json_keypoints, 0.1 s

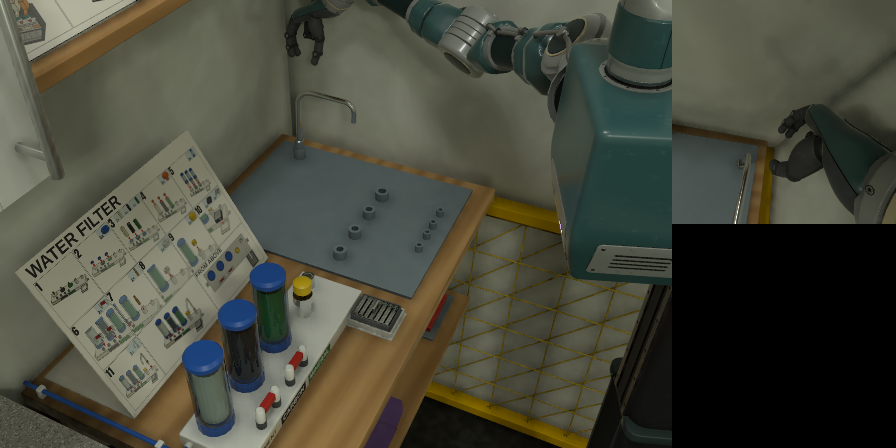R 537 -710 254, 11 14 -98, 81 -59 1, 45, tips 15 17 125, 24 76 125, 6 76 125, -10 40 66, -21 39 60. Base. Camera 282 708 962, 10 -76 -64, -99 -12 -2
{"arm": {"points": [523.3, -726.7, 371.9, 510.6, -690.6, 253.6, 562.6, -728.9, 254.0], "thumb": [15.0, 16.8, 124.5], "index": [23.6, 76.3, 125.4], "middle": [6.3, 76.5, 125.0], "ring": [-9.9, 39.8, 66.2], "little": [-20.9, 39.5, 59.7]}, "base": [0.0, 0.0, 0.000]}

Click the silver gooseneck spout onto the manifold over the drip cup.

{"arm": {"points": [523.2, -727.3, 354.6, 510.6, -691.4, 236.4, 562.1, -729.4, 236.7], "thumb": [14.2, 17.2, 124.3], "index": [23.6, 76.3, 124.6], "middle": [6.3, 76.6, 125.1], "ring": [-10.0, 39.8, 66.2], "little": [-20.6, 39.5, 59.8]}, "base": [-0.2, -0.1, 0.000]}
